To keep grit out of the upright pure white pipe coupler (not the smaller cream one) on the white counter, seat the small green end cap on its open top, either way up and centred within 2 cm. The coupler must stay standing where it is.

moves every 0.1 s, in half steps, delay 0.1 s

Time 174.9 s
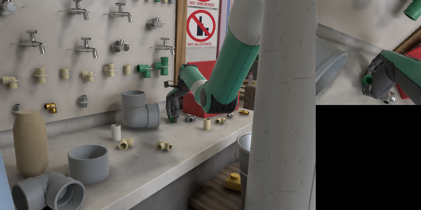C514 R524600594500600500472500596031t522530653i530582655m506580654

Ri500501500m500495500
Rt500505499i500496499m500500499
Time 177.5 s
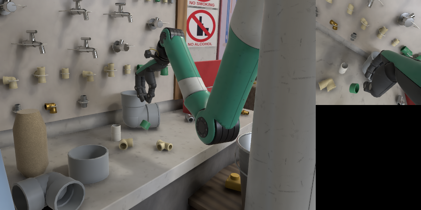C514 R487563533501600500436500577009t523543650i530571652m506575653

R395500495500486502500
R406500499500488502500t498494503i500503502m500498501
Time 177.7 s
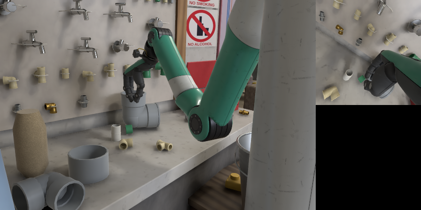C514 R476563532501600500432501573004t523546650i530569652m506573653

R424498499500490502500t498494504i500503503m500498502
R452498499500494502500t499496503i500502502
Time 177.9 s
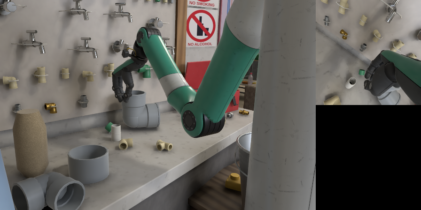C514 R467563532501600500429501571011t522541652i530572654m506572654

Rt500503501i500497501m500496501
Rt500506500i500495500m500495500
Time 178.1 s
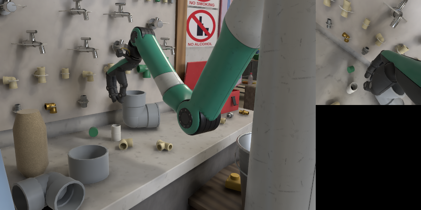C514 R465563532501600500429501570011t521540653i530572655m506571655

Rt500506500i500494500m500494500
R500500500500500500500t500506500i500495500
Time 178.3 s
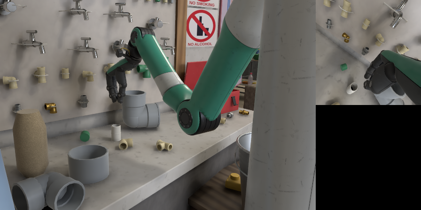C514 R465563532500600500429500570002t521545653i530568655m506567655

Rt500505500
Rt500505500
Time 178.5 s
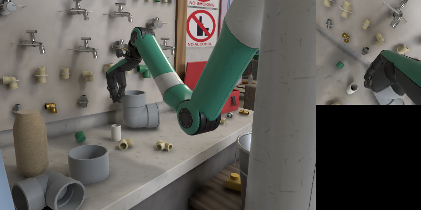C514 R465563532500600500429501570000t522548653i530566655m506565655

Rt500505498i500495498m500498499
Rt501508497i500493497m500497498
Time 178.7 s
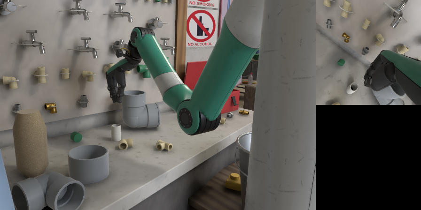C514 R465563532500600500429501570000t521549654i530566655m506565655

Rt501509496m500497498
Rt501505499i499496499m500499500
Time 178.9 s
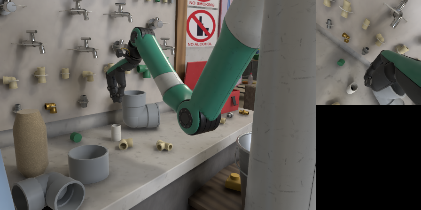C514 R465563532500600500429501570000t521551653i530564655m506563653

Rt500502500i499498500m500500501
Ri500498499
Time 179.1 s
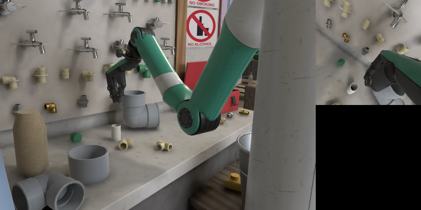C514 R465563532500600500429500570000t521551653i530565655m506563654

R494502496504494500500t500497500i500503500m500506501
R485506493510484499500t500483501i501515502m500513501
